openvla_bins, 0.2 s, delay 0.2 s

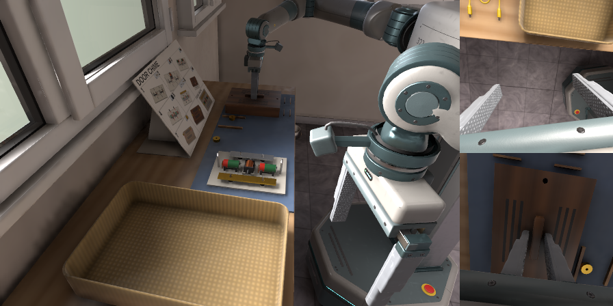R 103 -247 1221, 1 80 60, -18 59 -79, 27. L 187 145 432, 1 80 60, -6 -60 80, 128. Base. Camera 1351, 0 -80 -60

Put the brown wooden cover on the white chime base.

128 128 128 128 128 128 0 128 128 128 128 128 128 255 128 128 128
